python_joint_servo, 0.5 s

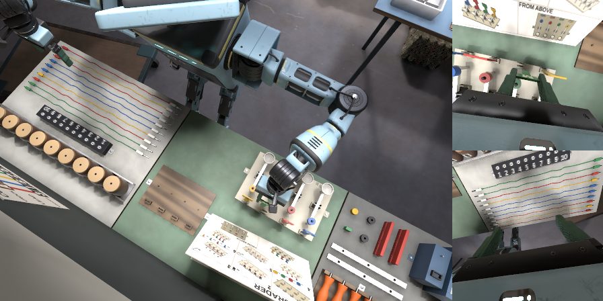R joints 144 67 -84 115 -62 115 -125, 362 -338 381, 0 0 -100, 0 -100 0, 110. L joints 111 95 -92 115 81 -68 21, 420 509 143, 34 0 -94, -2 -100 -1, 43. Torso joints 443. Base. Camera 584 440 1107, -27 -15 -95, -48 88 0
right.servo_j([2.516, 1.167, -1.469, 2.007, -1.077, 2.010, -2.177])
right.gripper.move(0.110)
left.servo_j([1.939, 1.661, -1.613, 2.013, 1.416, -1.192, 0.363])
left.gripper.move(0.043)
torso.move(0.443)
base.move(0.000, 0.000, 0.000)

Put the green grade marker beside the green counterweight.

right.servo_j([2.515, 1.166, -1.469, 2.007, -1.078, 2.010, -2.177])
left.servo_j([1.927, 1.654, -1.618, 1.971, 1.436, -1.169, 0.327])
left.gripper.move(0.033)
